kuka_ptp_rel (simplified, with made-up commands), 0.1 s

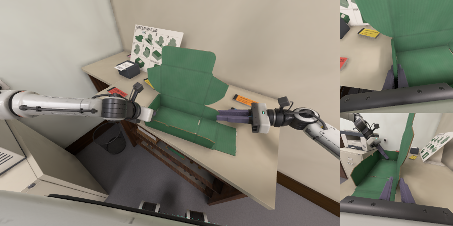R joints 38 57 -45 89 -49 55 -77, 519 -164 57, 24 91 -35, 96 -26 -3, 24. L joints 85 53 -102 126 36 -62 -104, 515 157 28, 65 -16 -74, -24 -97 0, 9. Torso joints 280. Base. Camera 148 12 448, 66 10 -74, 15 -99 0

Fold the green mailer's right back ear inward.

R: PTP_REL {A1 0.40, A2 3.37, A3 -2.02, A4 4.09, A5 -1.86, A6 -5.79, A7 5.01}
R: GRIP(14.5)
L: GRIP(0.1)
